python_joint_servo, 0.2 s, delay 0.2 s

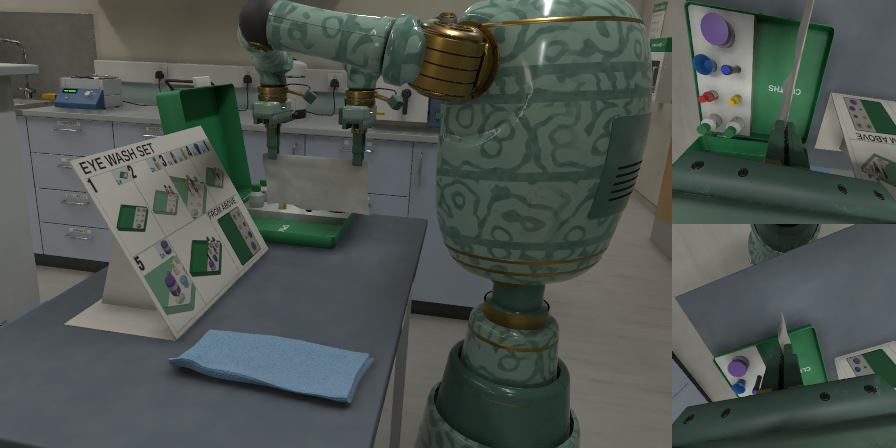R joints 108 -1 -104 95 -105 88 -139, 377 73 1014, -1 1 -100, -44 90 1, 3. L joints 109 27 -114 78 132 -89 100, 554 169 1013, -1 -1 -100, -45 89 0, 3. Torso joints 357. Base. Camera -452 998 1249, 66 -69 -30, -71 -70 3
right.servo_j([1.881, -0.013, -1.823, 1.664, -1.828, 1.542, -2.426])
right.gripper.move(0.003)
left.servo_j([1.895, 0.465, -1.987, 1.368, 2.301, -1.556, 1.752])
left.gripper.move(0.003)
torso.move(0.357)
base.move(0.000, 0.000, 0.000)

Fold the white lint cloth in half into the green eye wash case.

right.servo_j([1.881, -0.013, -1.823, 1.663, -1.827, 1.543, -2.427])
right.gripper.move(0.006)
left.servo_j([1.895, 0.465, -1.987, 1.368, 2.299, -1.556, 1.752])
left.gripper.move(0.005)
